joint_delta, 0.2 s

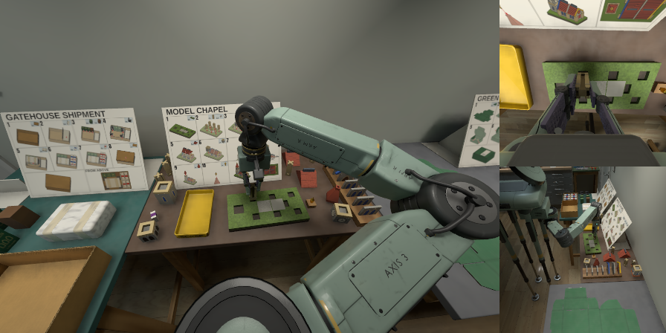R joints 73 102 -71 125 -69 98 -127, 590 -49 932, 0 0 -100, 5 -100 0, 21. Torso joints 611. Base. Head -5 43. Camera 239 -7 1346, 73 -7 -68, -9 -100 0

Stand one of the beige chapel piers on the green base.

R499496494502493497500479 B500500500
